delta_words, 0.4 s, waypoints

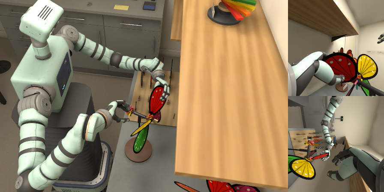R -39 713 528, 71 67 19, -4 -23 97, 26, tips 13 20 104, 20 59 106, 5 58 105. L 98 843 725, -30 43 -85, -73 47 49, 26, tips 13 -20 104, 20 -59 105, 5 -59 105. Base. Camera 1994, 3 75 66, 100 -3 0

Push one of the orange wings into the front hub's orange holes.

R right 0 close 1t500500500i500500500m500500500 L right 36 up 41 away 84 tipaway 2 ccw 1 open 1t500500500i500500500m500500500 B500500500
